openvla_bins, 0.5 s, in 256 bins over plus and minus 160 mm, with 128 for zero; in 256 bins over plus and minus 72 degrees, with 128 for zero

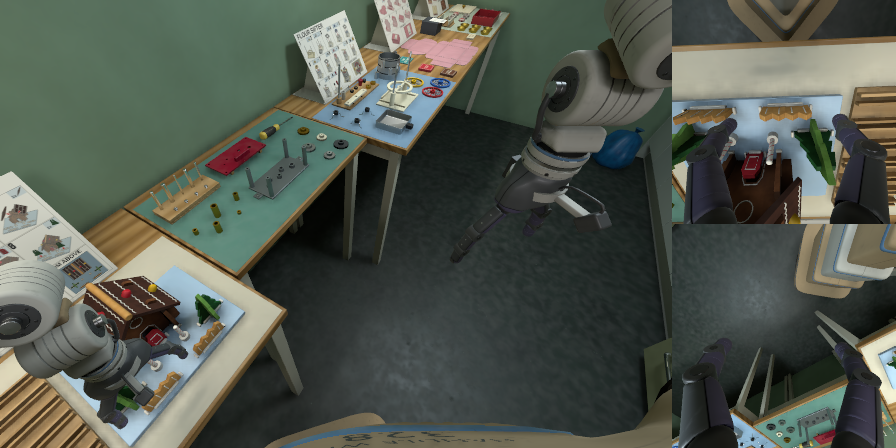R 246 27 456, 0 65 76, -93 28 -24, 123, tips 0 -70 146, 0 70 147. L -337 297 543, 0 66 76, -52 65 -56, 114, tips 0 66 147, 0 -65 147. Base. Camera 674, 0 -65 -76

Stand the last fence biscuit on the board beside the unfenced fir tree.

128 128 128 128 128 128 248 128 128 128 128 128 128 113 71 52 128 134 134 254 128 128 128 128 128 128 128 128 128
